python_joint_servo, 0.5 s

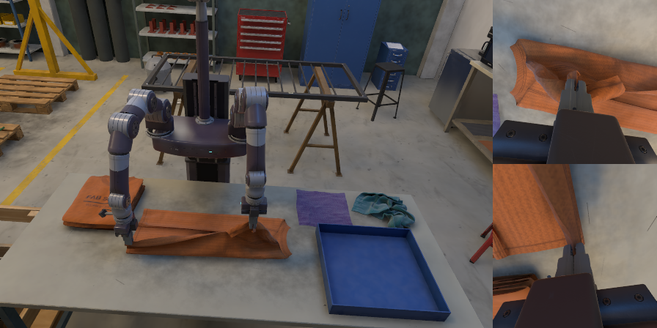R joints 7 53 33 75 0 20 -97, 470 -242 890, 0 0 -100, 100 0 0, 5. L joints 10 41 12 106 0 19 -6, 449 257 1008, 4 1 -100, 6 -100 -1, 4. Torso joints 859. Base. Camera 1360 224 1952, -81 -1 -58, -4 100 5
right.servo_j([0.127, 0.916, 0.569, 1.310, -0.008, 0.342, -1.687])
right.gripper.move(0.005)
left.servo_j([0.173, 0.714, 0.203, 1.845, -0.006, 0.338, -0.105])
left.gripper.move(0.004)
torso.move(0.859)
base.move(0.000, 0.000, 0.000)

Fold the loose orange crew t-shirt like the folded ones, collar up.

right.servo_j([0.119, 0.986, 0.514, 1.220, -0.006, 0.418, -1.681])
right.gripper.move(0.006)
left.servo_j([0.152, 0.838, 0.157, 1.631, 0.028, 0.319, -0.114])
left.gripper.move(0.006)
